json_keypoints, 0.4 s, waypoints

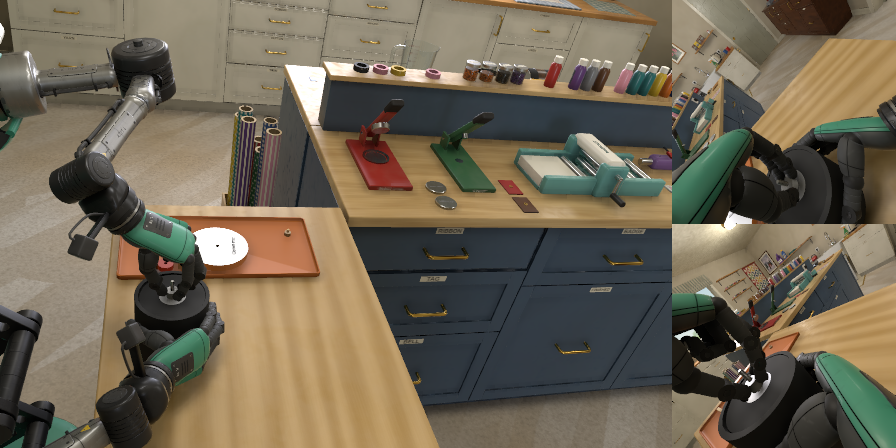R 398 -85 929, -24 94 -26, 97 25 1, 96, tips 15 -14 122, 21 111 121, 4 108 125, -12 108 121, -28 102 103. L 397 -83 987, 7 12 -99, -99 10 -6, 10, tips 16 -33 125, 24 -56 126, 6 -61 124, -10 -43 56, -22 -42 51. Camera 398 -789 1622, 26 79 -56, 97 -19 17
{"right": {"points": [427.5, -197.3, 959.9, 342.3, -99.6, 928.7, 454.6, -70.4, 929.4], "thumb": [15.2, -13.7, 122.0], "index": [20.6, 110.8, 121.2], "middle": [3.9, 108.2, 124.9], "ring": [-12.5, 107.6, 120.9], "little": [-28.1, 102.5, 103.3]}, "left": {"points": [388.8, -97.0, 1106.0, 382.1, -81.4, 986.3, 411.8, -84.4, 988.0], "thumb": [15.7, -33.5, 124.8], "index": [24.3, -55.9, 125.6], "middle": [6.4, -60.8, 124.1], "ring": [-10.0, -43.4, 55.7], "little": [-22.0, -41.7, 51.1]}}

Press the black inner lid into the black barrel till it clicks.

{"right": {"points": [427.2, -196.4, 959.9, 343.1, -98.4, 928.8, 453.1, -69.9, 929.1], "thumb": [14.7, -6.8, 123.6], "index": [20.7, 107.1, 122.6], "middle": [4.1, 101.4, 126.0], "ring": [-12.3, 103.2, 122.1], "little": [-27.9, 102.6, 103.6]}, "left": {"points": [385.9, -96.1, 1098.8, 385.6, -80.9, 979.4, 405.9, -82.9, 980.8], "thumb": [18.0, -43.8, 122.1], "index": [22.2, -48.0, 122.5], "middle": [6.3, -58.6, 123.2], "ring": [-10.2, -42.8, 56.2], "little": [-21.3, -41.7, 51.8]}}
